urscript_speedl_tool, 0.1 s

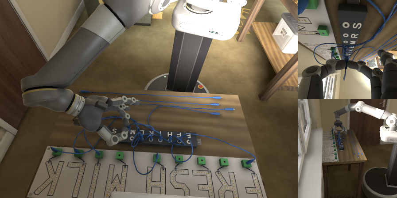R -66 544 263, 74 68 -4, 5 0 100, 2, tips 0 -16 159, 30 95 176, 0 10 161, -30 95 176. Base. Camera 645, 1 82 58, 100 -2 0

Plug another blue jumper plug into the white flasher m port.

speedl(in_tool([0.072, -0.018, 0.069, -0.01, -0.12, 0.00]), a=5)
rq_move(254)
set_thumb([0.000, 0.000, 0.000])
set_index([0.000, 0.000, 0.000])
set_middle([0.000, 0.000, 0.000])
set_ring([0.000, 0.000, 0.000])
set_base([0.000, 0.000, 0.00])
